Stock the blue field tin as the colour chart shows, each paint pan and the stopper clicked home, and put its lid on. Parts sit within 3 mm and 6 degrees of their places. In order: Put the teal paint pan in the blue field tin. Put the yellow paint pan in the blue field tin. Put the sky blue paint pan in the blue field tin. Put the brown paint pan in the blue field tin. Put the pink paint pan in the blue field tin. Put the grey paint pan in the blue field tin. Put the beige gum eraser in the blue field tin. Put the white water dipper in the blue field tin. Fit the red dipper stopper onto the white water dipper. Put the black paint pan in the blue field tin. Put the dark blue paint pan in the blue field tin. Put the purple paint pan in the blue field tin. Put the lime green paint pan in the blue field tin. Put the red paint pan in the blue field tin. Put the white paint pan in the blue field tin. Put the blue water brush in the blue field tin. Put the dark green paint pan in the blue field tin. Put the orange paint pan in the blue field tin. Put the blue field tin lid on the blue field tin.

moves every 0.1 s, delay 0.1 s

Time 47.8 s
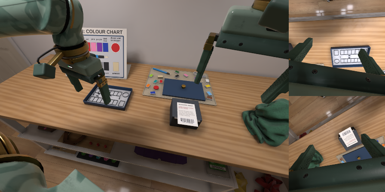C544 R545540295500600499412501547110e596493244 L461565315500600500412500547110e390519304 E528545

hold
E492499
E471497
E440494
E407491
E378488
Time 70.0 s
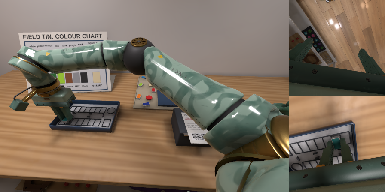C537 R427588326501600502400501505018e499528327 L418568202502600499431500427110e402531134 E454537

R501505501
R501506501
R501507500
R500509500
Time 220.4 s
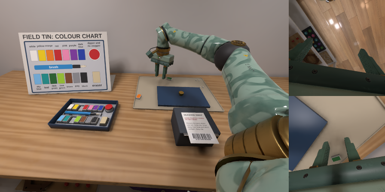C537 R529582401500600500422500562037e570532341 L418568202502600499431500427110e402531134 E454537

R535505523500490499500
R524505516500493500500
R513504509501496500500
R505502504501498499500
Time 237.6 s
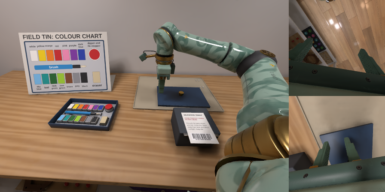C537 R526578362500600500506500600036e591538333 L418568202502600499431500427110e402531134 E454537

R550502509
R546503509
R536504507
R524505504
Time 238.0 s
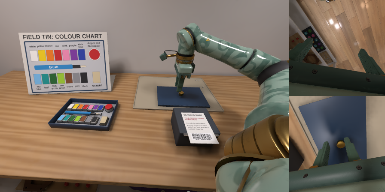C537 R545579366500600499506501600036e602542324 L418568202502600499431500427110e402531134 E454537

R512503502501500499500
hold
hold
R500500499
R500502499
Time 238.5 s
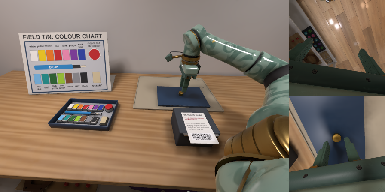C537 R548580366501600500505500600036e603542323 L418568202502600499431500427110e402531134 E454537

R499510500500500501500
R499518500
R499519500
R500515500
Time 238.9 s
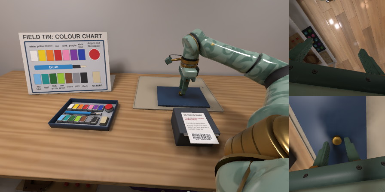C537 R547585366501600500505500600036e604543322 L418568202502600499431500427110e402531134 E454537

R500508500
hold
hold
R500499499500500500464
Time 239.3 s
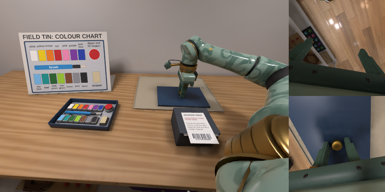C537 R547589366500600500505500600036e604543322 L418568202502600499431500427110e402531134 E454537

hold
hold
hold
R501498500
R501490500
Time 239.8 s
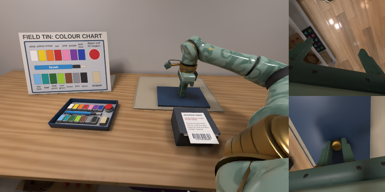C537 R547588366501600500505500600023e604543322 L418568202502600499431500427110e402531134 E454537

R500482500
R495478498
R488478496
R474481494
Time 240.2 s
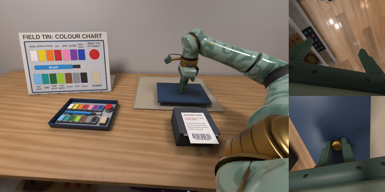C537 R545580366500600500506500600023e602542324 L418568202502600499431500427110e402531134 E454537

R461485492
R453489490
R450492490
R448494490
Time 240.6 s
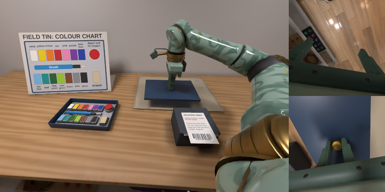C537 R526575362501600500506500600023e590538333 L418568202502600498431500427110e402531134 E454537

R447495491e460488521
R447496491
R448497493
R448498493500500501500
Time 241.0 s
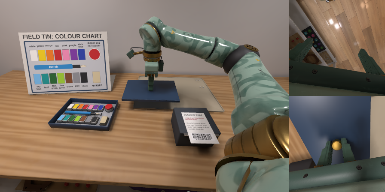C537 R503574358501600500506499600023e572534341 L418568202502600498431500427110e402531134 E454537

R447499493
R447499494500501501500
R446500495
R447500495
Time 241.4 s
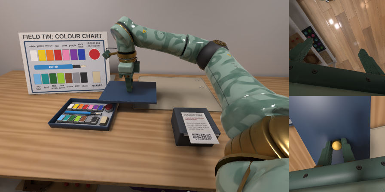C537 R480574356501600500507500600023e550532345 L418568202502600498431500427110e402531134 E454537

R447501496
R447502497
R447503497500500501500
R449504498
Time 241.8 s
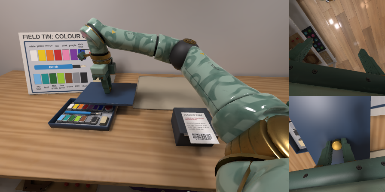C537 R457575354501600499507500600023e528531342 L418568202502600498431500427110e402531134 E454537

R453506499
R466508500
R480509501
R491505502
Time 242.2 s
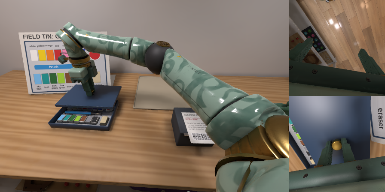C537 R442579353501600500507500600023e512532336 L418568202502600498431500427110e402531134 E454537

hold
hold
R501499500
R501500499
R501500491
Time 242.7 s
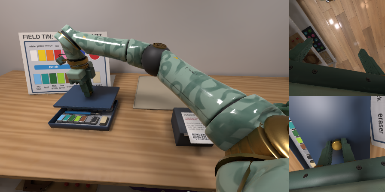C537 R441579354500600500507500600023e511532335 L418568202502600499431500427110e402531134 E454537

R502499481
R503500470501501500500
R504502464
R503503468500500499500
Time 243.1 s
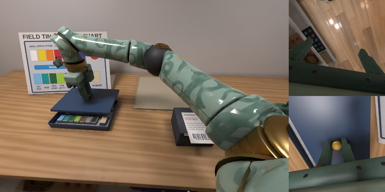C537 R442580344500600502508498600023e514533337 L418568202502600499431500427110e402531134 E454537

R502504478
R501505489
R501506496
R501506499
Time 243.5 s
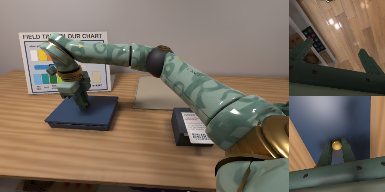C537 R443582336501600501507498600023e514535337 L418568202502600499431500427110e402531134 E454537

R501506500
R501506501
R500506501
hold
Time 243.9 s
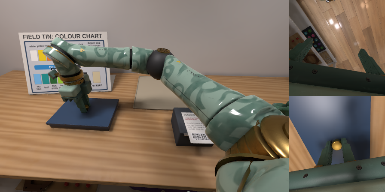C537 R443585336501600501507499600023e515537338 L418568202502600499431500427110e402531134 E454537

hold
hold
R501501501
R501500501501500500512
hold
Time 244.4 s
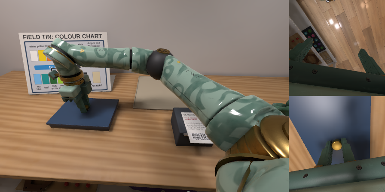C537 R443585336501600501507499600023e515537338 L418568202502600499431500427110e402531134 E454537

hold
hold
R500498499
R500492499
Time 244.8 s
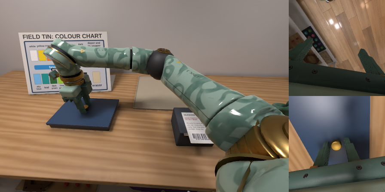C537 R443585336501600502507498600035e515536338 L418568202502600499431500427110e402531134 E454537

R501484499
R502479497
R504477494500500500525
R509472487
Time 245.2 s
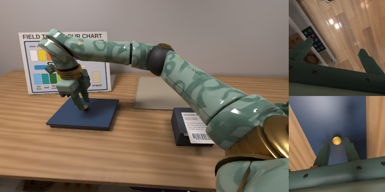C537 R443577335501600502507498600047e515532337 L418568202502600499431500427110e402531134 E454537

R513467482
R515466479e508484500
R514469478
R511478483
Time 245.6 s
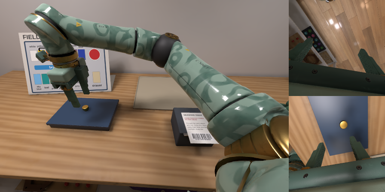C537 R449564327500600502507498600060e518525338 L417568202502600499431500428110e402531134 E454537

R508488488
R505495494
R502498498
hold
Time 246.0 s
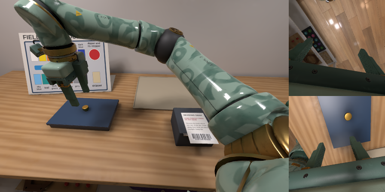C537 R451560324501600502507498600060e519523337 L417568202502600499431500427110e402531134 E454537

hold
hold
hold
hold
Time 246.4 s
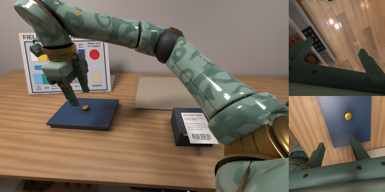C537 R451560324501600502507498600060e519523337 L417568202502600499431500427110e402531134 E454537

hold
hold
hold
hold
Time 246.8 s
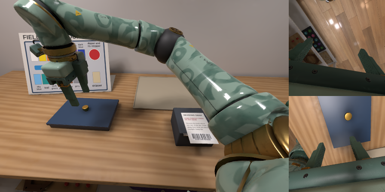C537 R451560324501600502507498600060e519523337 L417568202502600499431500427110e402531134 E454537

done
